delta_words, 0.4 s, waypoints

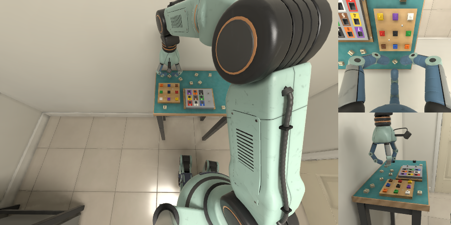R 2 514 453, 0 100 -1, -86 1 51, 27, tips 0 -21 133, 19 11 133, -19 11 133. Base. Camera 1429, 0 91 41, 100 0 0

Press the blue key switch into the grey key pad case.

R left 1 down 11 near 1 close 1t500499500i500499500m500499500 B500500500
